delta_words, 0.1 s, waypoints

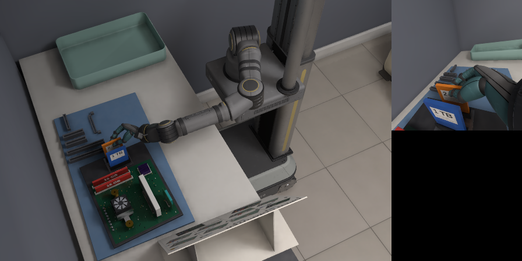R -307 1282 870, -75 56 -36, -44 0 90, 0, tips 14 34 104, 21 46 106, 5 46 105. Base. Camera 1398, -2 81 58, 100 2 0

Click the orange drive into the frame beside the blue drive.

R left 2 down 14 near 2 tipaway 0t507542467i493476487m499477485 B500500500
